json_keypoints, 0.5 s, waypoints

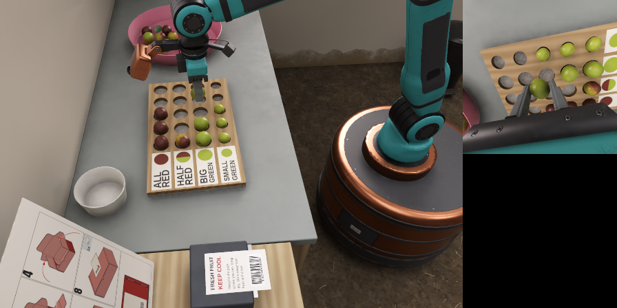R 786 147 80, 0 -1 -100, -17 99 -1, 37. Camera 703 902 721, -1 -64 -77, -100 1 0
{"arm": {"points": [786.3, 147.4, 200.4, 791.1, 118.8, 80.6, 781.3, 174.7, 80.2]}}

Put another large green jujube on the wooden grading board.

{"arm": {"points": [781.8, 166.0, 154.3, 787.1, 138.6, 34.5, 777.8, 192.2, 34.2]}}
